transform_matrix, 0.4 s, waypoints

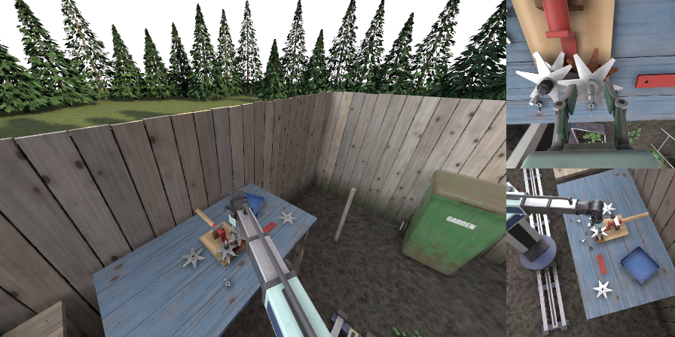R 625 417 110, 0 0 -100, 87 -49 0, 46. Base. Camera 43 192 840, 85 21 -48, 24 -97 0
matrix: 0.493 0.870 -0.001 0.625 0.870 -0.493 -0.003 0.417 -0.003 0.001 -1.000 0.110; gripper: 0.046
base: 0.000 0.000 0.000

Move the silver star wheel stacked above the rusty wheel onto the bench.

matrix: 0.493 0.870 -0.001 0.625 0.870 -0.493 0.001 0.417 0.000 -0.001 -1.000 0.098
